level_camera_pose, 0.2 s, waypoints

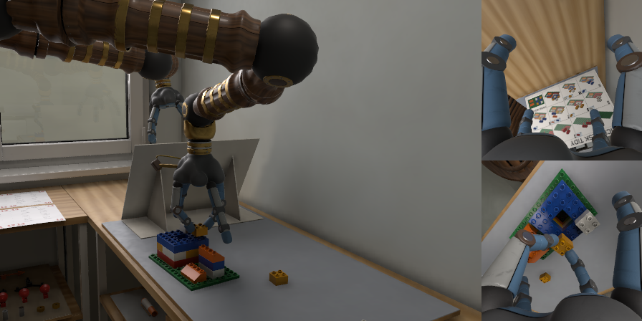R -95 358 1095, 0 100 0, 82 0 57, 25, tips 0 -22 178, 117 0 177, 0 23 178, -129 0 171. L -252 217 1735, 20 97 -14, 59 0 81, 195, tips 0 110 179, 110 0 179, 0 -110 179, -110 0 179. Base. Camera 469, 0 18 98, 100 -2 0
R476589524500600500582500557025t500500500i500500500m500500500r500500500 L437554684520597486559500581195t500500500i500500500m500500500r500500500 B500500500

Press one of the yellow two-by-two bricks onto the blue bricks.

R477591524500600500582500557010t500522487m501468480
